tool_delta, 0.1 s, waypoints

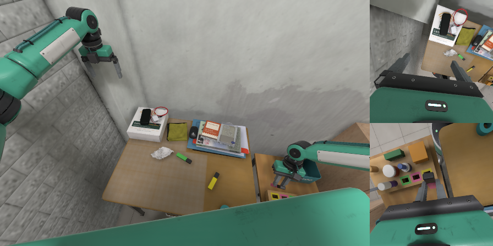R 446 741 232, -10 93 -34, -96 0 28, 23. L -349 385 597, -1 100 0, 100 1 -6, 110. Base. Head -8 50. Camera 859, 0 77 63, 100 0 0

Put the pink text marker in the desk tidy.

R512467501504526494491 L500499500500500499500 B500500500 E499500
